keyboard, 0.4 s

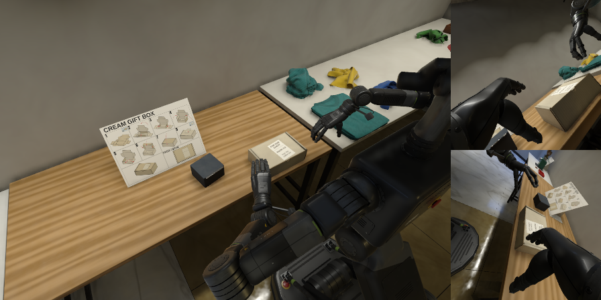R 434 791 825, 0 100 0, -98 0 -22, 96, tips 15 -12 123, 21 104 125, 4 106 126, -12 107 122, -28 105 102. L 124 812 634, 4 58 81, -2 81 -58, 96, tips 15 12 123, 21 -106 124, 4 -106 126, -12 -107 122, -28 -104 102. Base. Camera 943, -3 72 69, 100 4 0

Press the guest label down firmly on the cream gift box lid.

esc
